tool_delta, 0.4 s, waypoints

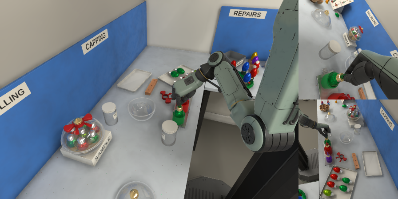R 145 573 658, -9 96 27, -96 -2 -27, 0, tips 19 49 149, 22 63 151, 8 52 84, -13 49 75. Base. Camera 713, -1 64 77, 100 1 0

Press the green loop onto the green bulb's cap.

R494495501500500500501t500505498i500495498m500500499r500500500 B500500500
